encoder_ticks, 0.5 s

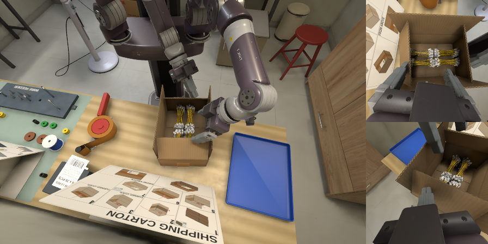R joints -51 16 26 113 33 -24 -19, 399 152 151, 61 40 -69, 56 -83 2, 0. L joints 9 41 33 33 -152 -88 60, 558 160 185, -15 -50 -85, -96 28 0, 94. Torso joints 647. Base. Camera 813 103 680, -48 0 -88, 3 100 -1
1468,2235,2340,3335,2421,1776,1827,0,2147,2513,2421,2422,320,1046,2735,94,647,0,0,2048

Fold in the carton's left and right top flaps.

1436,2254,2311,3346,2541,1760,1764,5,2125,2451,2469,2471,331,1089,2751,94,646,0,0,2048
